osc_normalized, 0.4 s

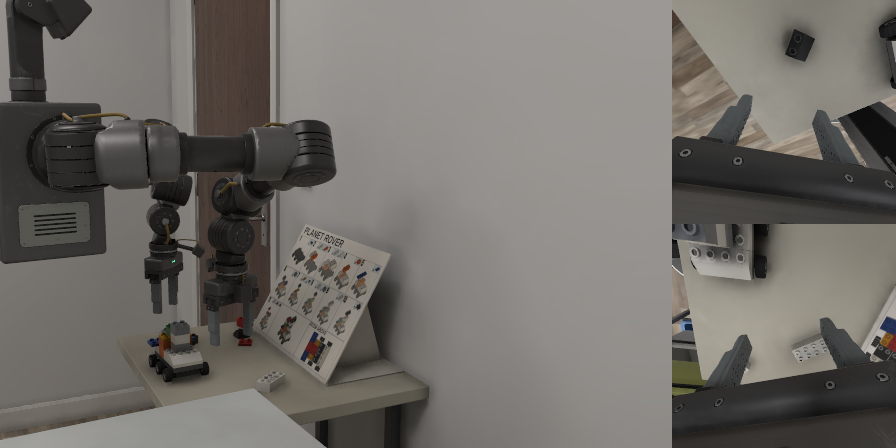R 387 -160 101, 0 0 -100, 96 27 0, 80. L 368 159 92, 0 0 -100, -74 -67 0, 71. Base. Camera -253 -1456 571, 56 81 -16, 82 -57 1

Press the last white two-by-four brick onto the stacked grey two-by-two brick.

[0.244, -0.324, -0.273, -0.006, -0.004, 0.309, -0.45, 0.000, 0.000, 0.000, 0.000, 0.000, 0.000, -0.29, 0.000, 0.000, 0.000]
